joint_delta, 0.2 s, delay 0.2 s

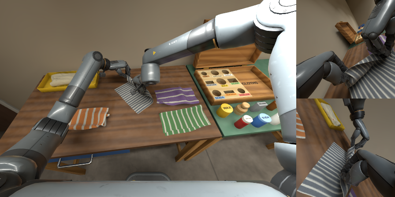R joints 112 35 -117 92 -106 32 -120, 559 43 931, 7 -10 -99, 83 56 0, 0, tips 15 38 122, 24 50 124, 6 50 123, -13 48 121. L joints 36 31 -15 82 77 -65 -36, 679 129 941, 10 -34 -94, -53 78 -34, 0, tips 15 -39 124, 24 -49 125, 6 -49 125, -13 -47 121. Torso joints 667. Base. Head 0 52. Camera 125 0 1415, 62 0 -79, 0 -100 0

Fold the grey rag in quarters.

R523440498501462535555500t505526488i499484492m500494497r500500500 L431509547538539521455500t506470486i498518492m500510494r500499500 B500500500 E501500
